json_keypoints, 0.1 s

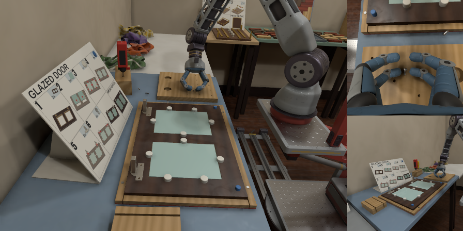R 679 -160 852, 1 58 -81, 100 -1 0, 17, tips 18 -17 131, 18 16 131, -18 17 131, -18 -17 131. Base. Camera 800 875 1356, -3 -85 -53, -100 0 5
{"arm": {"points": [678.7, -230.4, 949.1, 660.7, -160.1, 851.7, 698.1, -160.4, 851.8], "thumb": [18.4, -17.1, 130.9], "index": [18.4, 16.3, 130.5], "middle": [-18.4, 16.9, 130.8], "ring": [-18.4, -16.6, 130.9]}, "base": [0.0, 0.0, 0.000]}

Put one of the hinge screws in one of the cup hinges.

{"arm": {"points": [678.7, -230.3, 949.3, 660.3, -160.0, 851.9, 698.5, -160.2, 852.0], "thumb": [18.4, -17.4, 131.0], "index": [18.4, 17.0, 130.5], "middle": [-18.4, 17.1, 130.9], "ring": [-18.4, -16.8, 130.8]}, "base": [0.0, 0.1, 0.000]}
